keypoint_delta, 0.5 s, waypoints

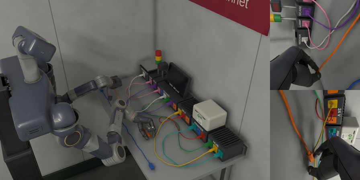R 33 1078 1106, 31 71 -63, 90 -2 43, 12, tips 15 27 124, 15 65 126, 6 44 74, -10 40 66, -22 39 60. L -187 1029 1522, -29 71 64, -91 0 -41, 0, tips 15 -37 124, 16 -55 126, 7 -44 68, -10 -41 61, -21 -40 55. Base. Camera 1091, -3 57 82, 100 5 0

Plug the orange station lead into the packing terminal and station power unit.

R478501539509502504500502502t505503500i500500500m500500500r500500500l500500500 L500500500t501494498i501506498m500500500r500500500l500501500 B500500500
